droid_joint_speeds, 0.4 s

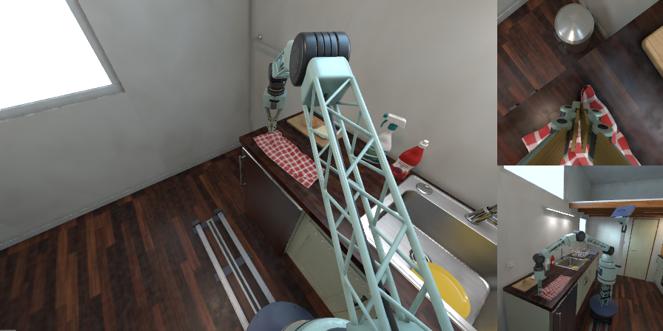R joints -23 65 55 0 60 15, 988 403 204, 0 0 -100, 14 -99 0, 2. Torso joints 220. Base. Head 19 48. Camera 54 235 907, 63 21 -75, 32 -95 0

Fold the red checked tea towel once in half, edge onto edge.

[0.00, -0.05, 0.00, 0.00, 0.05, -0.02, 0.81, 0.000, 0.000, 0.000, 0.000, 0.00, 0.00]
